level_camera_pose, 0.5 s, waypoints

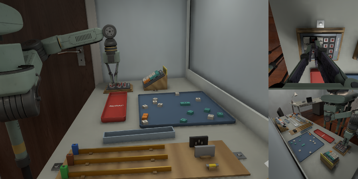R -123 233 983, 0 100 1, 100 0 0, 6. Base. Camera 288, -2 29 96, 100 6 0
R469558496500600501600500500006 B500500500

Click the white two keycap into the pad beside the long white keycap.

R469563496500600501600500501008
